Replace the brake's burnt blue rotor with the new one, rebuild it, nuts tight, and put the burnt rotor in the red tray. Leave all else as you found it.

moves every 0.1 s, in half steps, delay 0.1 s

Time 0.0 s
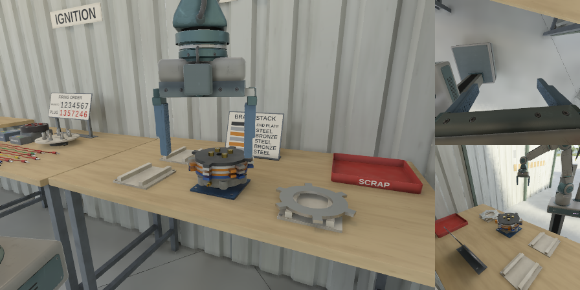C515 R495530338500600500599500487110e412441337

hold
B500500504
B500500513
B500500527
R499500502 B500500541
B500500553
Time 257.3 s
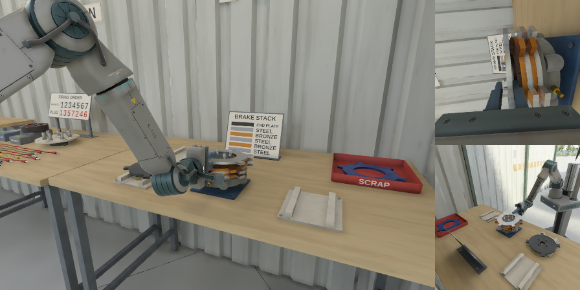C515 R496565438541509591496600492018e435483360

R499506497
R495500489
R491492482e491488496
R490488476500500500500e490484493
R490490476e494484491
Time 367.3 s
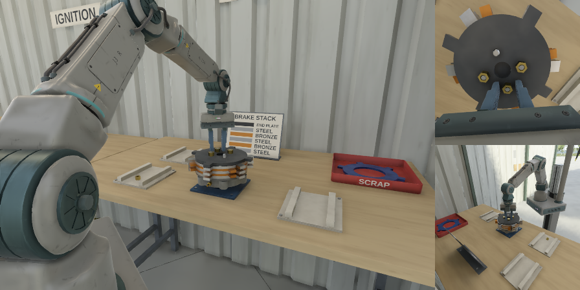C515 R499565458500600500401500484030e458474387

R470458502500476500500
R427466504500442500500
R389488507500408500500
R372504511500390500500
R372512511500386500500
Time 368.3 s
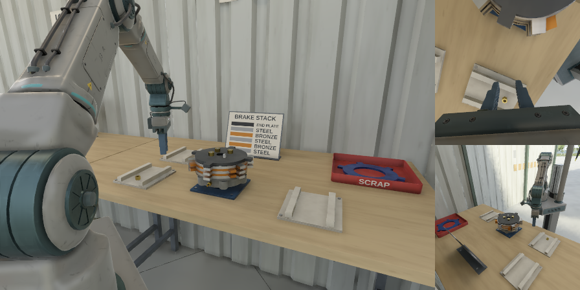C515 R449568462501600500518500402030e446468383

R399560507500388500500
R409556506500398500500
R423548506499414502500
R455528503501448503500
R484508502502482501500
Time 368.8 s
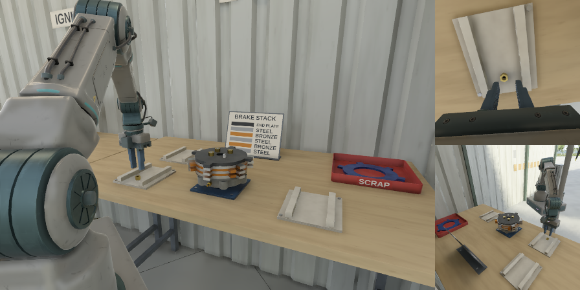C515 R424583463500600500590500457030e442478390

hold
hold
R504520505
R507540507500502500500
R506546506
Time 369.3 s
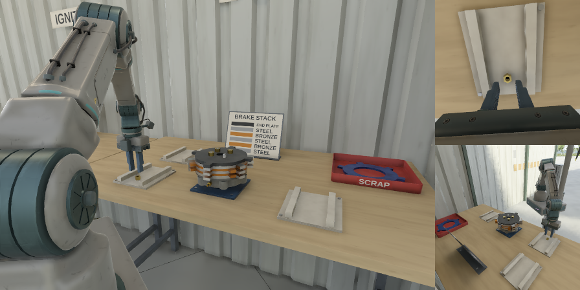C515 R425587464500600500590500457030e442480392

R503536502500502500500
R500520500
hold
hold
R501498498500500500470
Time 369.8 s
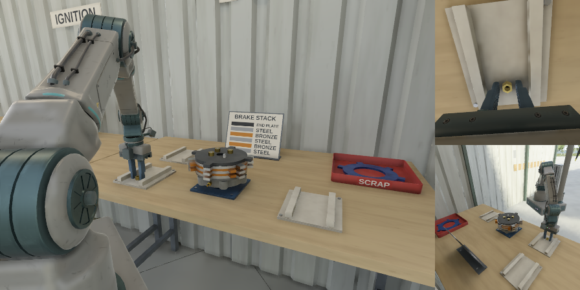C515 R425592465500600500590500456030e441483394

hold
hold
hold
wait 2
R502472501500488500500
R508444498500470500500
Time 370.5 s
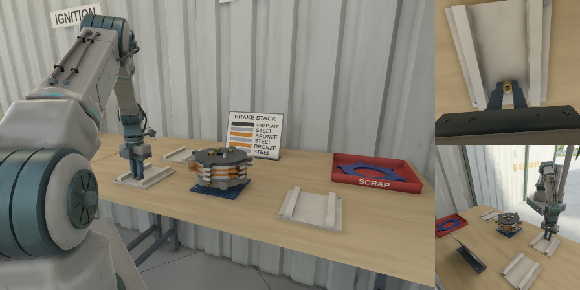C515 R425590465500600500591500460016e442482393

R531424490500440500500
R556420482500412500500
R578430478500398500500
R590446474500394500500
R594454474500390500500
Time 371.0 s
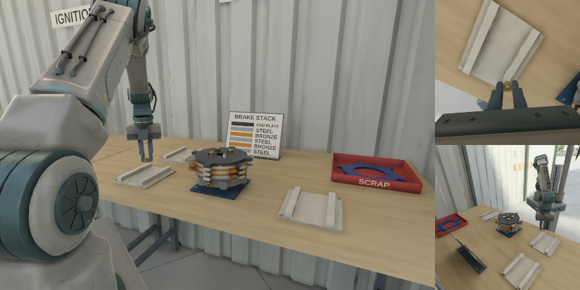C515 R438573461500600500597500526016e453473386

R595456473498390499500
R595458473498390499500
R597460474501390498500
R600466473501390498500
R602472470500390500500
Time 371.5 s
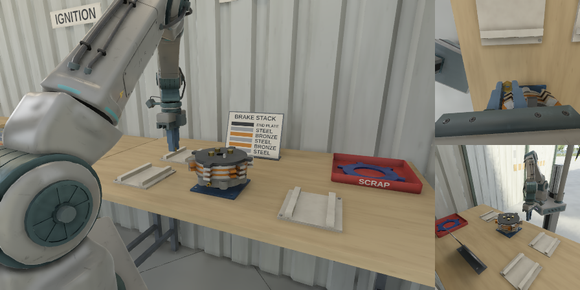C515 R467561453500600500518500598016e478466373

R604482471500390500500
R607490470500390500500
R608496469498390499500e579520461
R605500469498394499500
R590502474500410500500
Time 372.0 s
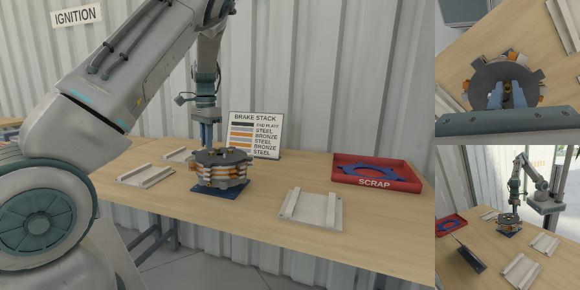C515 R493558446500600499433500574016e494468365

R568502481503432499500
R537500491501462498500
R511500498
hold
hold
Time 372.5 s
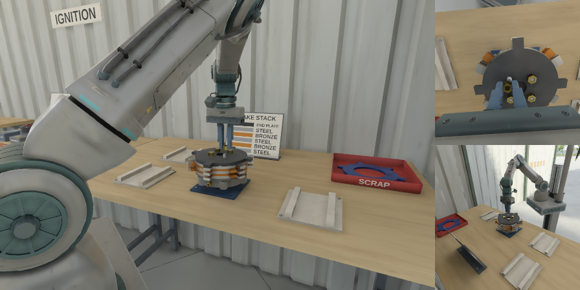C515 R505558443500600500409500541016e504472359

R497510501
R493520503
R494522501
R498516499
R500512500
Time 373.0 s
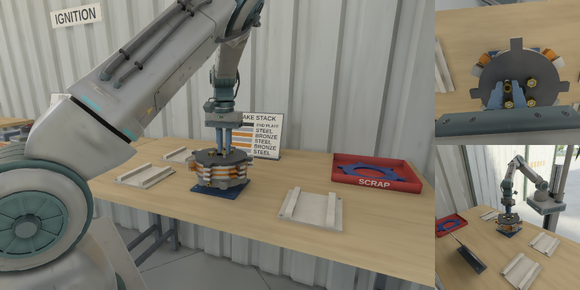C515 R504563443500600500409500541016e504473360

R500512500500508500500
R500510500500550500500
R498504499500594500500
R498504499500616500500
R498504499499622502500
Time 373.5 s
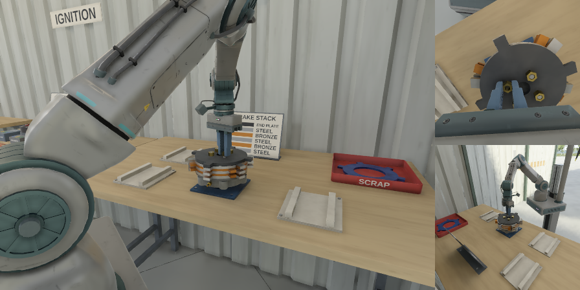C515 R504564443500600500446500584016e500470362

R498504499499622502500
R498504499500622500500
R498504499500622500500
R498504499499622502500
R498504499501624503500
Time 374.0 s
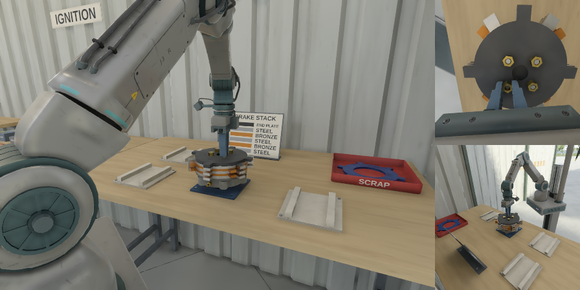C515 R504564443500600500552500585016e490466366

R498504499502624501500
R498504499499622502500
R497504498499622502500
R497504498499622502500
R497504498499622502500
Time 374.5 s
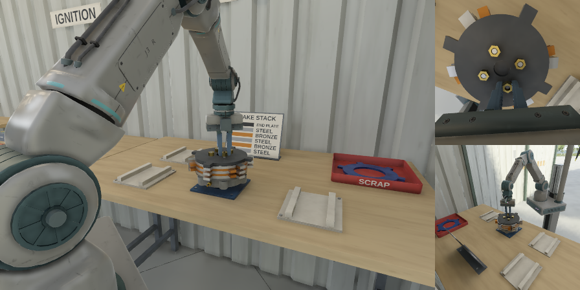C515 R504564443500600500599500489016e481464369

R497504498499622502500
R497504498499622502500
R497504498501622503500
R497504498501622503500
R496504499499624502500
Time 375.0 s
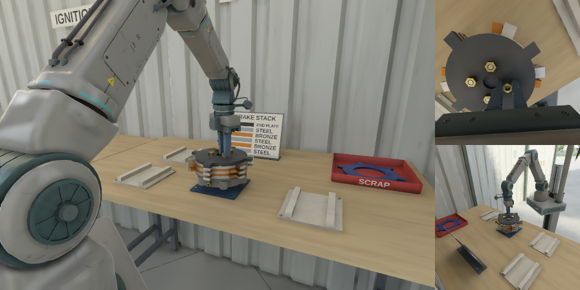C515 R504564443500600500544500410016e475463372

R496504499499624502500
R496504499501622503500
R496504499501622503500
R496504499499622502500
R496504499499622502500
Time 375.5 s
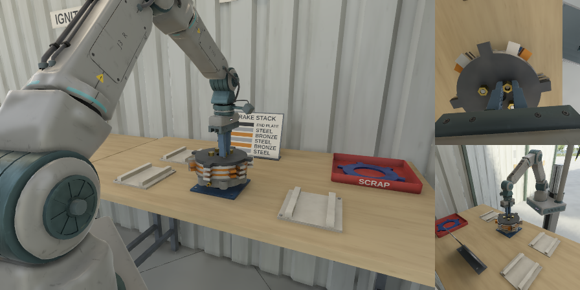C515 R504564443500600500429500429016e465464376

R496506499501622503500
R494506501499616502500
R494504501499582502500
R494504501500544500500
R496504499500518500500
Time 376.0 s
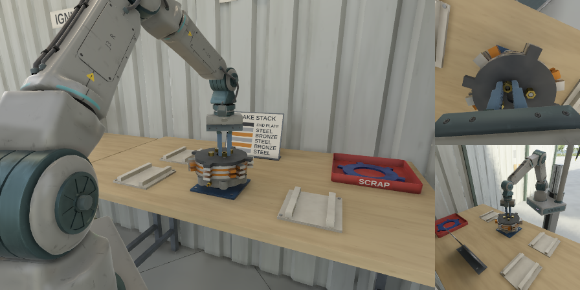C515 R504564443501600500400501505016e458465379

hold
hold
R496504499499450502514
R496504499499400502500
R497502501502380501500
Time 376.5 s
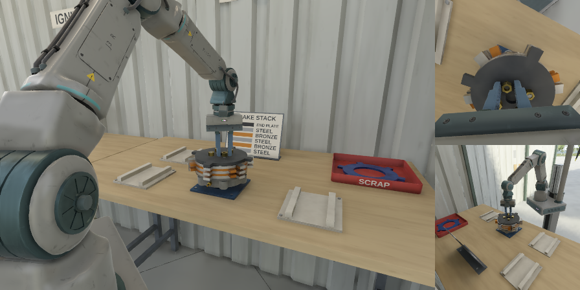C515 R504565443500600499404500472030e461465378

R500498500502380501500
R502498501500378500500
R502500501501378498500
R500500500501380498500
R499498497500380500500
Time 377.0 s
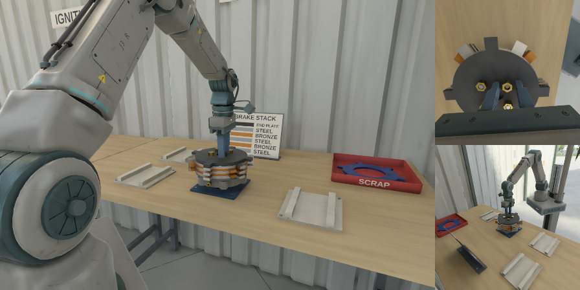C515 R504565443500600500484500401030e469463374

R500498500500380500500
R502500501500380500500
R501500498500378500500
R501500498500378500500
R500498500500380500500
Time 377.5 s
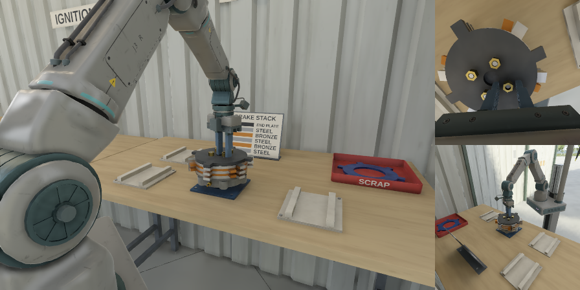C515 R504564443500600500582500443030e478463370

R500500500500380500500
R500500500500380500500
R501500498501380498500
R500498500501380498500
R500498500500380500500
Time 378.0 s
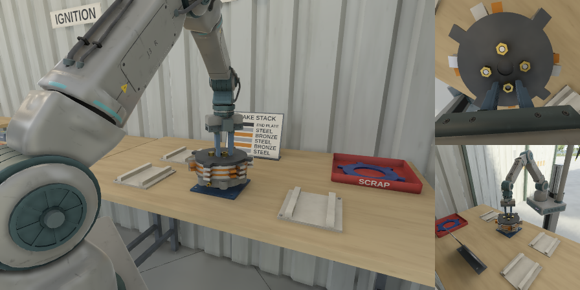C515 R504564443500600500587500549030e486465367

R500500500500378500500
R501500498500378500500e539516485
R501498498501380498500
R500500500501384498500
R500500500500398500500
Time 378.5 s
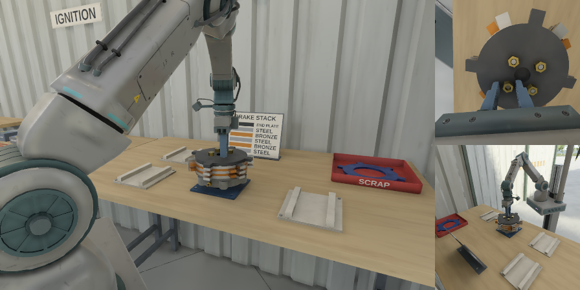C515 R504564443500600500494500600030e496468363

R500500500500418500470
R500500500500454500500
R500500500500484500500
hold
R498500499500508500500
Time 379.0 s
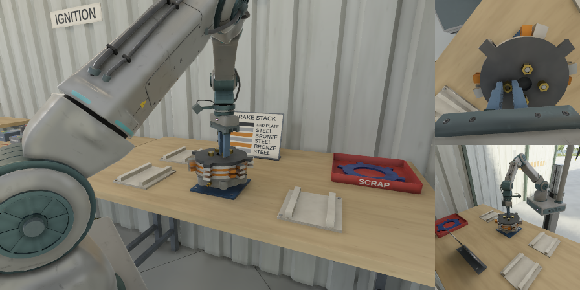C515 R504564443500600500456500590016e499470363

R498500499500550500500
R498500499500596500500
R500500500500618500500
R501500498500620500500
R499500497499620502500
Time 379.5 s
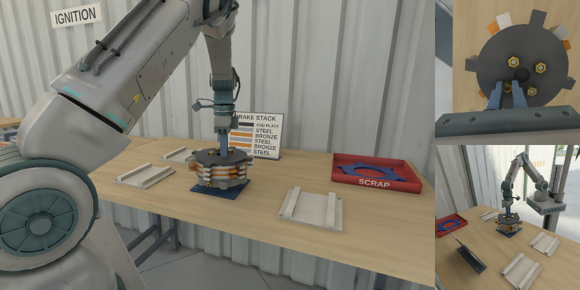C515 R504564443500600500524500597016e494468364

R499500497499622502500
R499500497500622500500
R499500497499620502500
R499500497499620502500
R499500497499622502500
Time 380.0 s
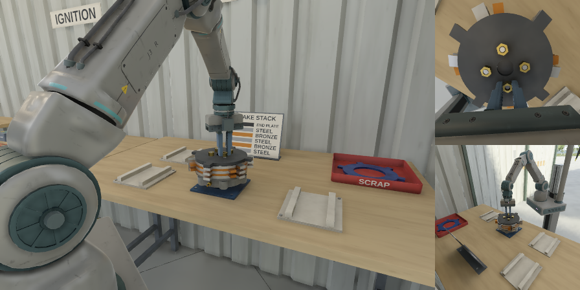C515 R504564443500600500600500509016e483464368

R498500496499622502500
R498500496499620502500
R498500496499620502500
R498500496499620502500
R498500496499622502500
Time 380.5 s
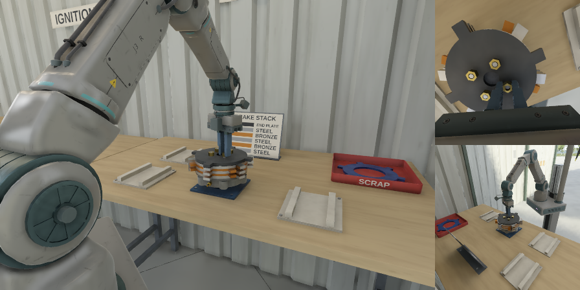C515 R504564443500600500551500414016e474463372

R498500496499622502500
R497500498499620502500
R497500498499620502500
R497500498501620503500
R498500499502622501500
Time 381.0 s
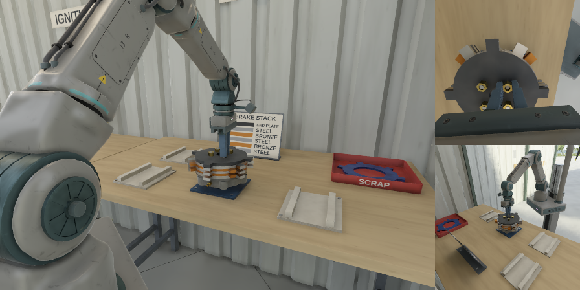C515 R504564443500600500445500417016e466464375

R498500499500622500500
R498500499499612502500
R498498499499570502500
R498498499500526500500
hold
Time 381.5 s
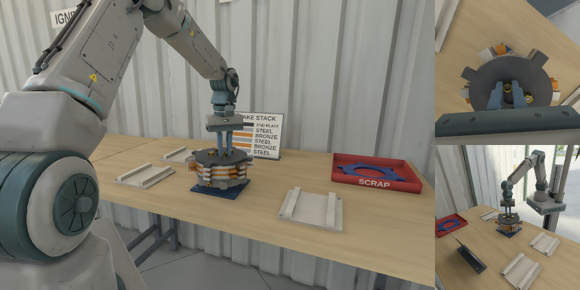C515 R504564443500600500402500479016e461465378

hold
R498498499500450500514
R498500499500400500500
R500500500500378500500
R503500499500378500500
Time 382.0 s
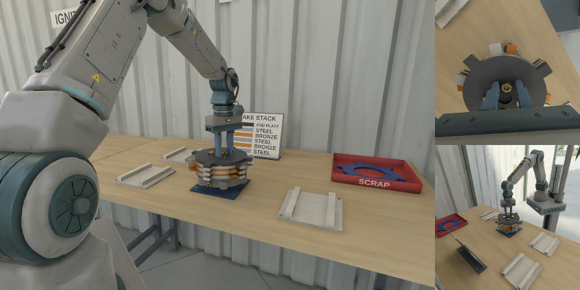C515 R504564443500600500430500429030e465464376

R500498500500380500500
R500498500500380500500
R500500500500378500500
R501500498500378500500
R501500498500380500500
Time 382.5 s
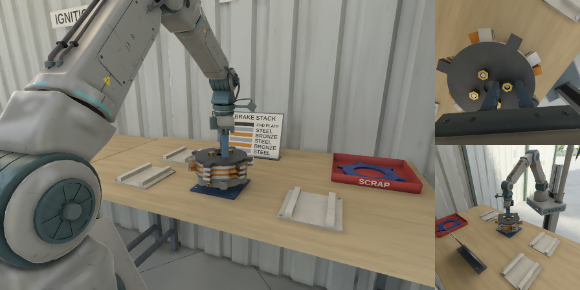C515 R504564443500600500535500406030e473463372

R500500500500380500500
R499500502500380500500
R500500500500380500500
R501500498501378498500
R500500500500378500500
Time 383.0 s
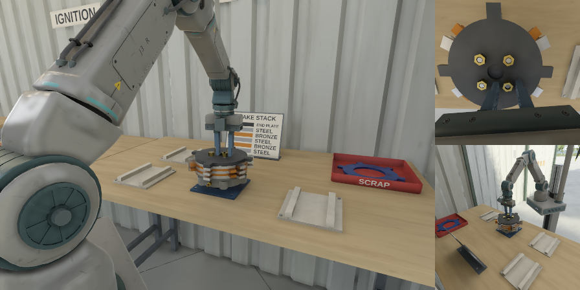C515 R504564443500600500600500491030e481464369

R498500499500380500500
R500500500500380500500
R500500500500380500500e539510485
R500500500500380500500
R501500498500380500500
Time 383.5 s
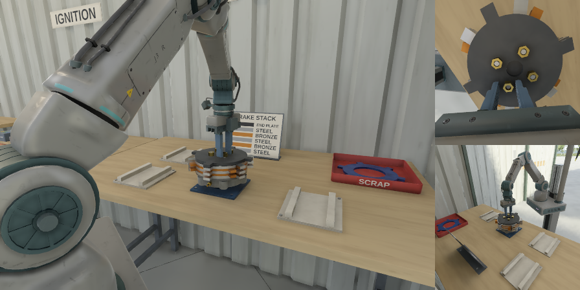C515 R504564443500600500552500586030e491466365

R500500500500380500500
R500500500500380500500
R500500500500382500500
R500500500500396500500
R500500500500418500470
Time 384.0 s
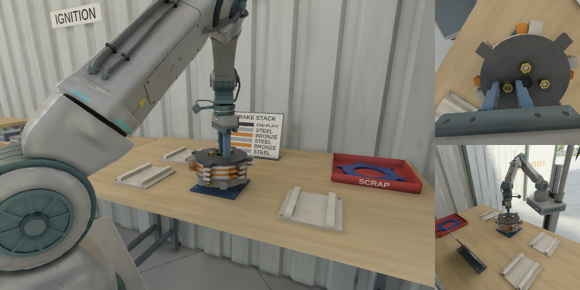C515 R504564443500600499449501586030e500471363

R500500500502454501500
hold
R498500499500498500500
R498500499500508500500
R498500499500550500500
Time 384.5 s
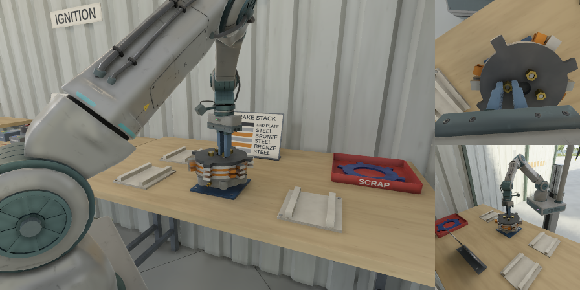C515 R504564443500600500433500574016e501472362

R500500500500596500500
R501500498500618500500
R501500498500620500500
R501500498500620500500
R499500497499620502500
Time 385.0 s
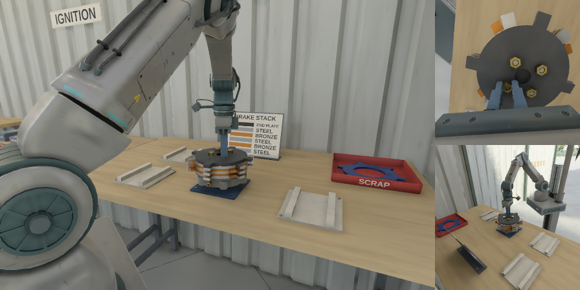C515 R504564443500600500529500596016e492467365

R499500497499622502500
R499500497500622500500
R499500497500620500500
R501500496499620502500
R501500496499622502500
